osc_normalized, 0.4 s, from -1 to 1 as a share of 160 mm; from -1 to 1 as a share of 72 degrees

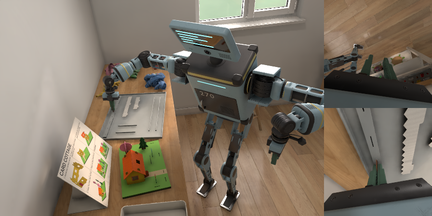R 317 -706 43, 17 11 -98, -56 83 0, 2. L 331 417 152, 0 0 -100, 100 0 0, 30. Base. Camera 1228 554 1036, -62 -54 -57, -60 79 -10

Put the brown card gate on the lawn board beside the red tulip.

[0.002, 0.000, 0.022, 0.000, -0.001, -0.023, 1.00, 0.000, 0.000, 0.000, 0.000, 0.000, 0.000, 0.46, 0.000, 0.000, 0.000]
